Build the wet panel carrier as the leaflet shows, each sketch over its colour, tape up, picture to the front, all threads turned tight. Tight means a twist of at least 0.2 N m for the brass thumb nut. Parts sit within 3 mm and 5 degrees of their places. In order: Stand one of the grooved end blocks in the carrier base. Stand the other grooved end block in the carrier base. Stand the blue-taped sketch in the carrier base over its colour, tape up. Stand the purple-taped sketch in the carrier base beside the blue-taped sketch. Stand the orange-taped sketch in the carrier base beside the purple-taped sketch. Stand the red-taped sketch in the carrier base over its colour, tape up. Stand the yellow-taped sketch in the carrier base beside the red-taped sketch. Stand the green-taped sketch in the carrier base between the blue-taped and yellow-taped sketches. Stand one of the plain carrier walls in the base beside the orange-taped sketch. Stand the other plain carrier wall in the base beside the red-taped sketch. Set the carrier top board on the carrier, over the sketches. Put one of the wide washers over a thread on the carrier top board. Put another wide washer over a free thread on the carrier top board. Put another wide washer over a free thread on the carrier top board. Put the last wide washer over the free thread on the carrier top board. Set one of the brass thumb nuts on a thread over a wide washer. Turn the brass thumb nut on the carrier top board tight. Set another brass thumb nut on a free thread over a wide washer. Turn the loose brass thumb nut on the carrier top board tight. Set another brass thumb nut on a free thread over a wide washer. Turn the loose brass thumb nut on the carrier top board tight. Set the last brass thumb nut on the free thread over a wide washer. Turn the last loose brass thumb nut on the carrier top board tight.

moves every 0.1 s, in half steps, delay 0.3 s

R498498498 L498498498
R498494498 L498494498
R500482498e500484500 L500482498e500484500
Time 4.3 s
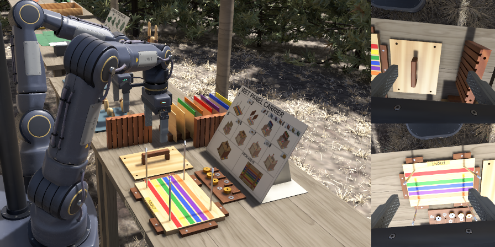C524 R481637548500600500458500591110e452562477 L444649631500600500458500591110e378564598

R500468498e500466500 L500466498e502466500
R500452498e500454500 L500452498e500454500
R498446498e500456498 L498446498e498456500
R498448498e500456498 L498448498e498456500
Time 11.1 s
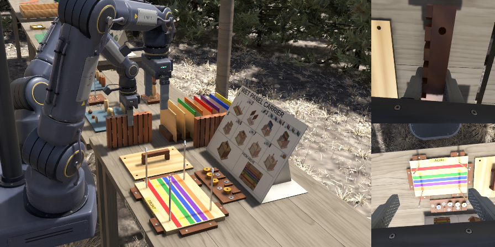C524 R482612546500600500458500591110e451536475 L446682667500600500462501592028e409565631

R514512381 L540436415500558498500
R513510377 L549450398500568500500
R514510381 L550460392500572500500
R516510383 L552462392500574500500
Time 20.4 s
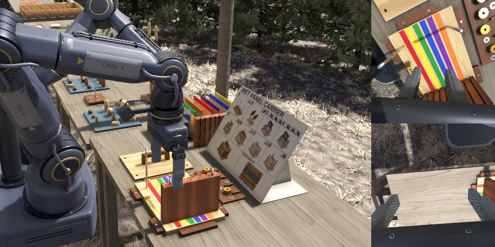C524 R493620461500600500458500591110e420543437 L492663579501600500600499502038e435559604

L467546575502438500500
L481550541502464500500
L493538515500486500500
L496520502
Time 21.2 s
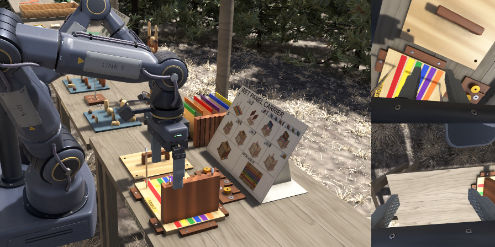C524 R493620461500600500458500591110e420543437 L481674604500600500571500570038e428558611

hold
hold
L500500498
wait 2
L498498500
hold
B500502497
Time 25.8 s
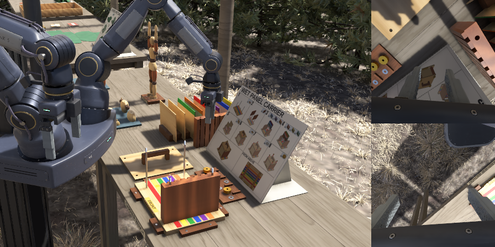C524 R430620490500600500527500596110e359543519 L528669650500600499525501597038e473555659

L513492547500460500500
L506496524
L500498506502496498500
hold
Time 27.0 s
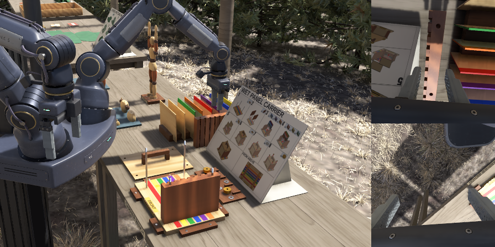C524 R430620490500600500527500596110e359543519 L535667674500600500459500591038e476559663

L498556500
L498542500
L498526500
L500512500
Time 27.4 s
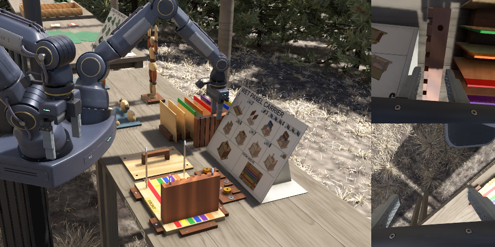C524 R430620490500600500527500596110e359543519 L535679674499600500459500591038e481565664

hold
L498498500
L498498500500502498462
L498498500
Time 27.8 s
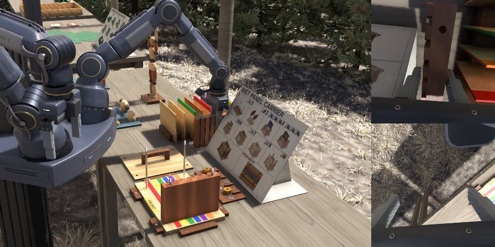C524 R430620490500600500527500596110e359543519 L535685674500600500459500591038e484568664

L498498500500500500500
hold
hold
hold
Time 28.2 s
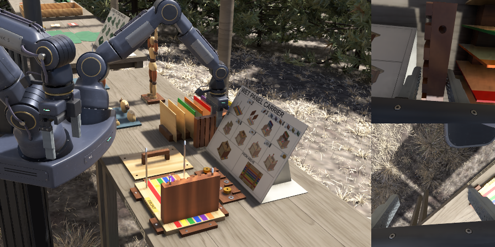C524 R430620490500600500527500596110e359543519 L535685674501600500460500592038e484568664

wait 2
L498486500
L498468500
L500438500
L498414500
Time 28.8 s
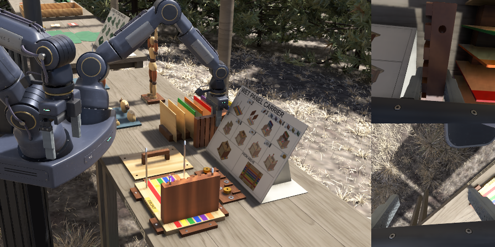C524 R430620490500600500527500596110e359543519 L535685674500600500460500592028e484568664

L496404498
L490402495
L479404487
L467404480
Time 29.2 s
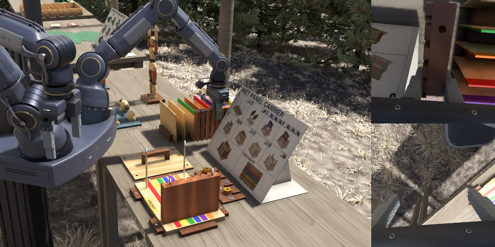C524 R430620491500600500527500596110e359543519 L535675674500600500460500592028e479562664

L446414468
L429428457
L414448448
L404462441
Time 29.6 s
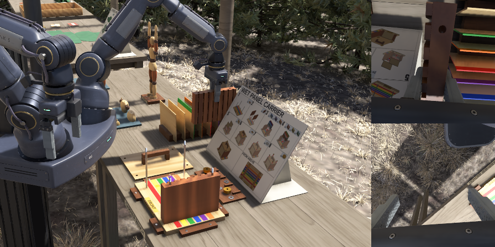C524 R430620491500600500527500596110e359543519 L531655672500600500460500592028e467551663

L399474433
L400478425500498500500
L408480414
L417478406
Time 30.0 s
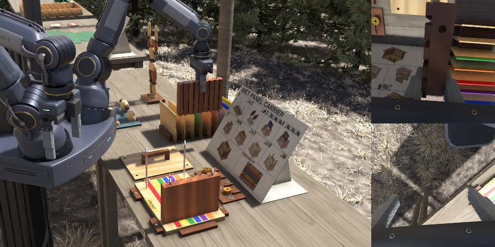C524 R430620490500600500527500596110e359543519 L515644661501600500460500592028e450541663

L433478399
L444480392
L460480385
L473480380
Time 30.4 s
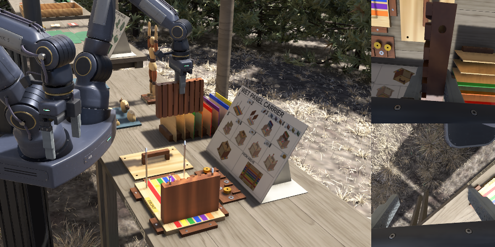C524 R430620490500600500527500596110e360543519 L498640647501600501459500591028e434537666

L487480377
L495480376498498500500
L501482378
L504486381
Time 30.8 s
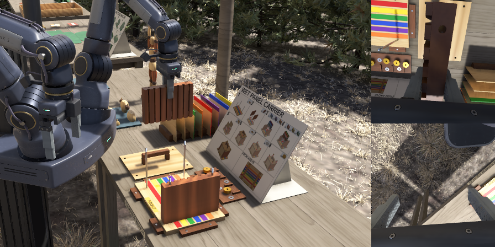C524 R430620490500600500527500596110e360543519 L487636621501600501459500591028e435537663

L503508398
L500530422
L501538458
L501532486
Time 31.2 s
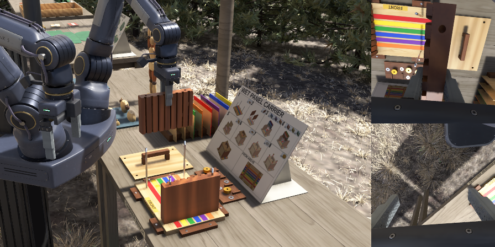C524 R430620490500600500527500596110e360543519 L487633595500600500458500591028e445537649

L500516502500500500500
L498504504
hold
hold
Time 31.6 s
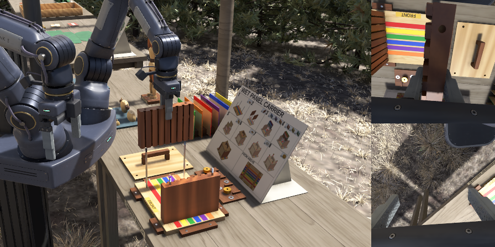C524 R430620490500600500527500596110e360543519 L487639584500600500458500591028e451539639

hold
hold
L498496504
hold
hold
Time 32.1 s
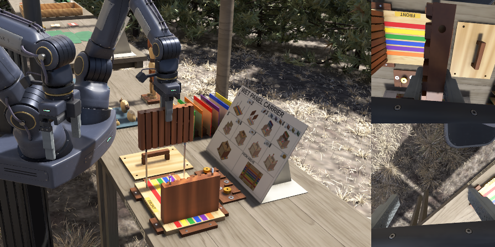C524 R430620490500600500527500596110e360543519 L488641584500600500458500591028e451539639

hold
L498498502
L498502504
L498506504
L498506502
L498506502
L498508502
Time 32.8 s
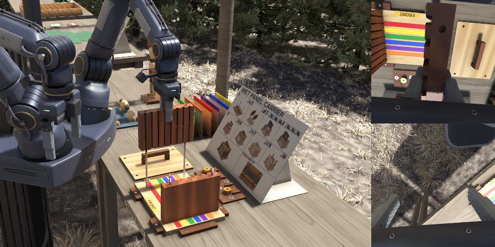C524 R430620490500600500527500596110e360543519 L488641584500600500458500591028e451539639

L498508502
L498506502
L498506502
L498506502
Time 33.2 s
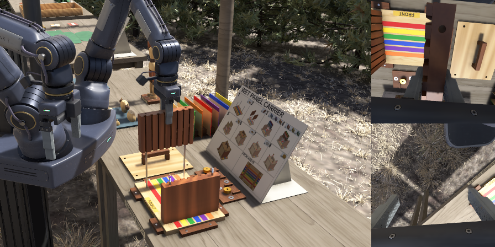C524 R430620490500600500527500596110e360543519 L488644584500600500458500591028e452540638

L498506502
L498496502
hold
hold
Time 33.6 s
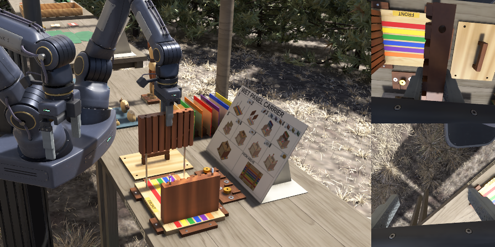C524 R430620490500600500527500596110e360543519 L488645584500600500458500591028e453540637

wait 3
L496498502
L496502500
L496504500
L498496502
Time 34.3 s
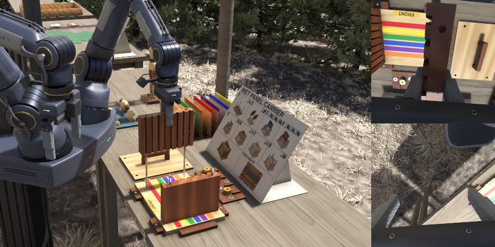C524 R430620490500600500527500596110e360543519 L488645584500600500458500591028e453540637

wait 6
L498500500
L498504500
L498506500
L498496502
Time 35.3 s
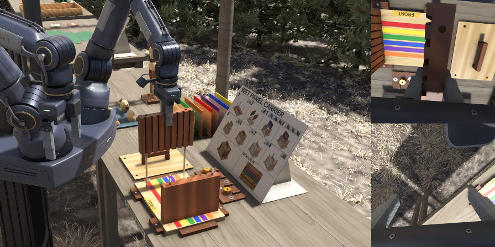C524 R430620490500600500527500596110e360543519 L488645584500600500458500591028e453540637

hold
hold
hold
hold
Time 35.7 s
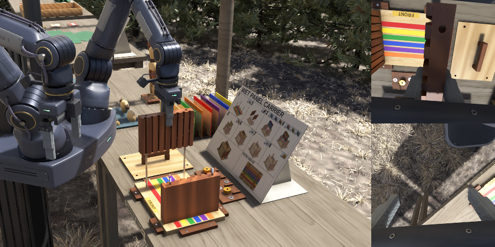C524 R430620490500600500527500596110e360543519 L488645584500600500458500591028e453540637

hold
L498498502
L498500502
L498504502
L498506502
L498504500
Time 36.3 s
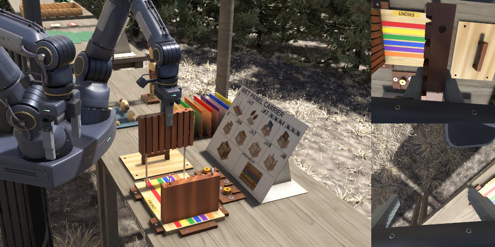C524 R430620490500600500527500596110e360543519 L488645584500600500458500591028e453540637

hold
hold
hold
L498510502500500498504
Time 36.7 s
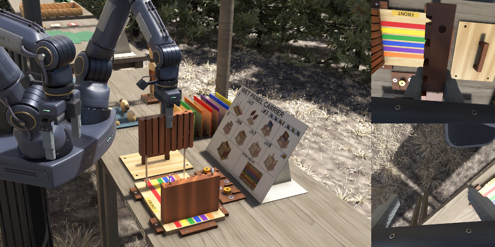C524 R430620490500600500527500596110e360543519 L488647584500600500458500591028e454540636

L498526504
L496550504
L498566502
L498574502
L498576502
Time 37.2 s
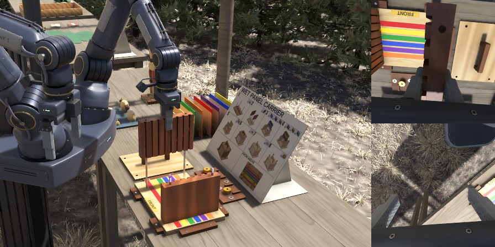C524 R430620490500600500527500596110e360543519 L488650584501600500458500591028e454541635

L496576504
L498572504
L498556502
L498538502
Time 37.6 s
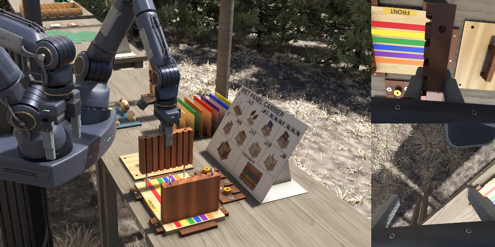C524 R430620490500600500527500596110e360543519 L488665584501600500458500591028e461546626

L498522502
L498514502
L498506502
hold
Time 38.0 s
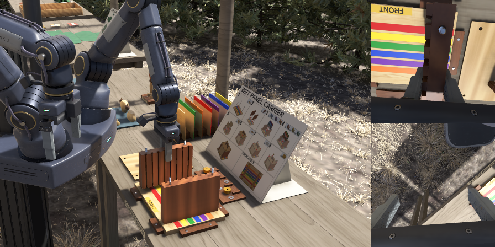C524 R430620490500600500527500596110e359543519 L488678584501600500458500591028e467552619

hold
L500496502
hold
hold
hold
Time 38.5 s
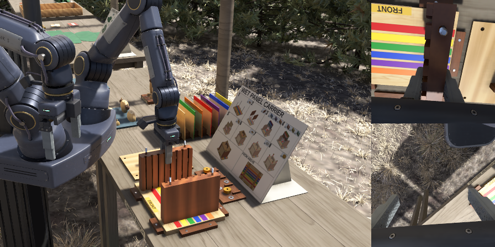C524 R430620490500600500527500596110e360543519 L488680584501600500458500591028e468553618

L496500502500500500514
hold
hold
hold
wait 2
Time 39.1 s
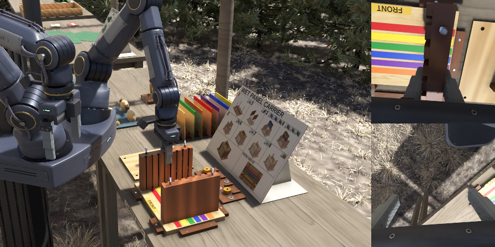C524 R430620490500600500527500596110e359543519 L488680584501600500458500591028e468553618

L500498502
hold
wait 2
L498488502
L498474502
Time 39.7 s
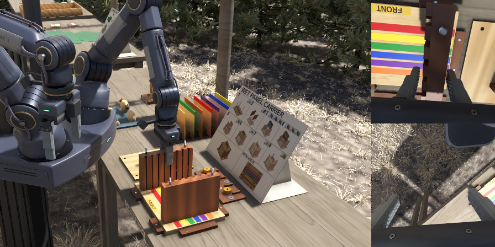C524 R430620490500600500527500596110e360543519 L488680584501600501458500591042e468553618

L498448502
L500426506500498500500
L508414522500492500500
L517424543500484500482
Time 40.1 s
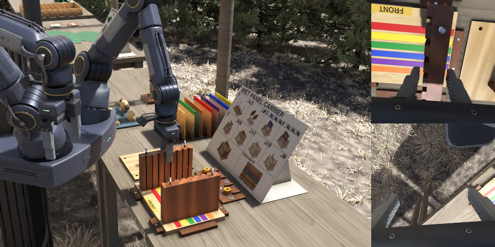C524 R430620490500600500527500596110e359543519 L488678584501600500458500591042e467552619

L533454574500474500500
L545484599500464500500
L550502613500460500500
L550506615500460500500
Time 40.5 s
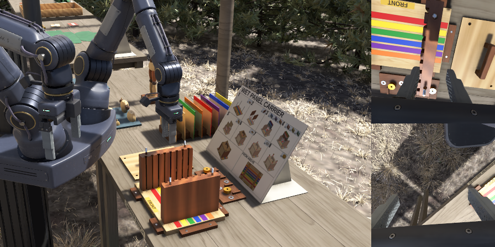C524 R430620490500600500527500596110e360543519 L490660590501600500451500587039e459544630

L550506615500458500500
L552504613500458500500
L552504611500460498500
L552504613500458498500
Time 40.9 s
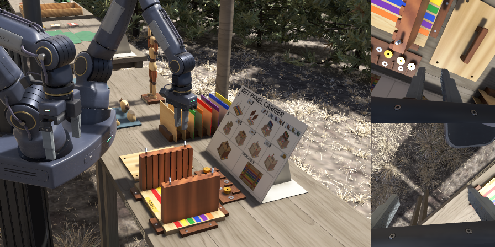C524 R430620490500600500527500596110e360543519 L501661613501600500428500570024e459543642

L550504615500458500500
L548504611500460500500
L550504611500460500500
L550504611500460500500e528524534
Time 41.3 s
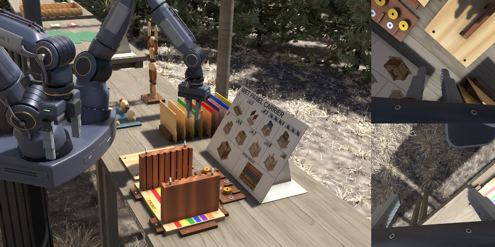C524 R430620490500600500527500596110e360543519 L511662634501600500412501548024e461544650

L550504613500458500500e530530534
L552506615502458500500e534534530
L552504615502458498500
L550504611500460498500
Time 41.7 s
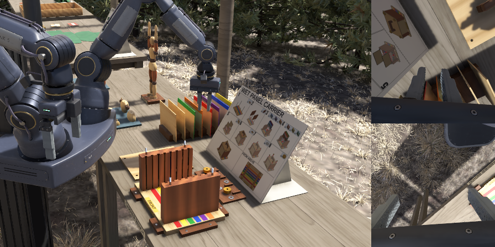C524 R430620490500600500527500596110e360543519 L523663660500600500401500517024e466549657

L550504611500460500500
L550504609500460500500
L547504603500462498500
L541506591502466498500
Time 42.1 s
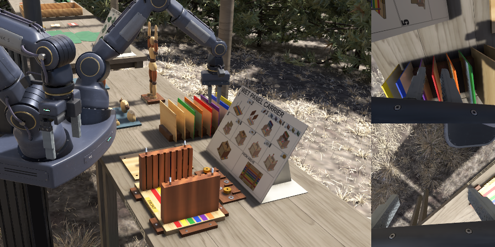C524 R430620490500600500527500596110e359543519 L534664684500600500401500486024e473557663

L526512560502478500500
L512516529500488500500
L503512510
L500502502
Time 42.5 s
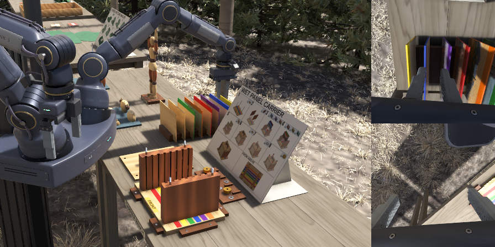C524 R430620491500600500527500596110e359543519 L543665703500600500407500463024e482569670

hold
hold
hold
hold
L498498498
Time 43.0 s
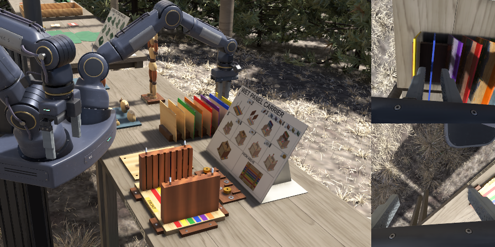C524 R430620491500600500527500596110e359543519 L544668707500600500409500458024e484573672

L498498496
hold
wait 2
L496508500
L496520500
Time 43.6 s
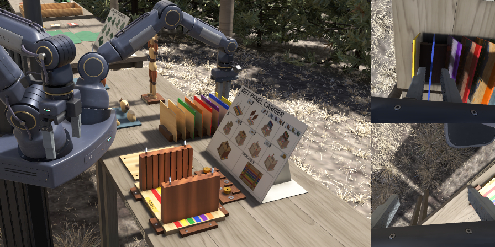C524 R430620491500600500527500596110e359543519 L545668706500600500409500458024e484573672

L496534500
L498542500
L498538500
L498526500
L498512500
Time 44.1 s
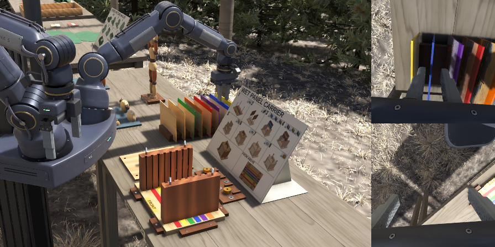C524 R430620491500600500527500596110e359543519 L544672706500600500409500458024e485575672

hold
hold
L498498500500500500476
hold
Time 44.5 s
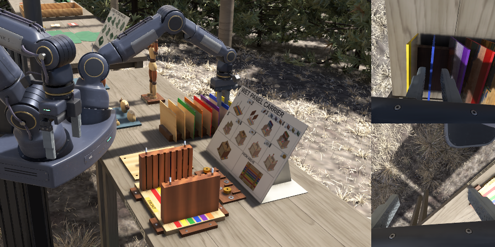C524 R430620491500600500527500596110e359543519 L544678706500600500409500458024e487578673

hold
hold
hold
hold
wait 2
